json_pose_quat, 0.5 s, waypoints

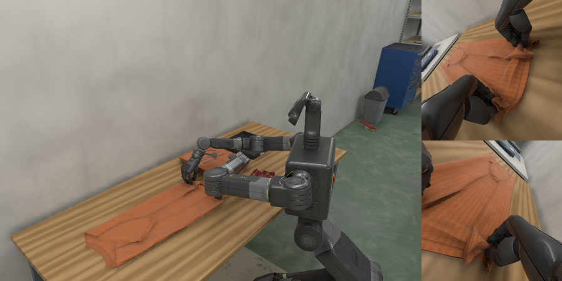R 610 -110 18, 1 1 -100, 38 92 1, 2, tips 14 33 124, 21 49 125, 3 50 126, -13 48 122, -28 49 109. L 434 -58 18, 0 0 -100, -81 -59 0, 0, tips 16 -36 124, 22 -51 126, 3 -49 125, -13 -47 122, -28 -49 109. Base. Camera -33 1255 992, 33 -84 -43, -93 -37 2
{"right": {"position": [0.610, -0.110, 0.018], "rotation": [0.003, 0.195, 0.981, 0.003], "gripper": 0.002, "thumb": [0.014, 0.033, 0.124], "index": [0.021, 0.049, 0.125], "middle": [0.003, 0.050, 0.126], "ring": [-0.013, 0.048, 0.122], "little": [-0.028, 0.049, 0.109]}, "left": {"position": [0.434, -0.058, 0.018], "rotation": [0.001, -0.892, 0.451, 0.000], "gripper": 0.000, "thumb": [0.016, -0.036, 0.124], "index": [0.022, -0.051, 0.126], "middle": [0.003, -0.049, 0.125], "ring": [-0.013, -0.047, 0.122], "little": [-0.028, -0.049, 0.109]}, "base": [0.000, 0.000, 0.000]}

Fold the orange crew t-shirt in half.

{"right": {"position": [0.612, -0.107, 0.029], "rotation": [0.001, 0.195, 0.981, 0.002], "gripper": 0.000, "thumb": [0.020, 0.074, 0.104], "index": [0.018, 0.027, 0.114], "middle": [0.005, 0.037, 0.119], "little": [-0.028, 0.050, 0.109]}, "left": {"position": [0.436, -0.054, 0.030], "rotation": [0.002, -0.892, 0.451, 0.001], "thumb": [0.020, -0.077, 0.103], "index": [0.018, -0.027, 0.114], "middle": [0.005, -0.037, 0.119], "ring": [-0.013, -0.047, 0.121]}}
